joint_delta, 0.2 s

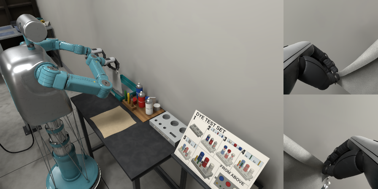R joints 61 18 -70 108 2 -91 72, 537 -31 276, 42 -1 -91, 91 -2 42, 0, tips 17 42 125, 21 56 125, 5 53 127. L joints 71 47 -80 119 14 -73 79, 542 171 278, 42 -1 -91, -91 1 -42, 0, tips 17 -39 123, 21 -53 124, 5 -46 125. Torso joints 439. Base. Camera -138 -1323 1038, 47 67 -57, 80 -60 -4

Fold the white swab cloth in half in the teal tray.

R487501493490486515507500t500520492i499492497m500491496 L485498496491481510507500t500489496i499506497m500506497
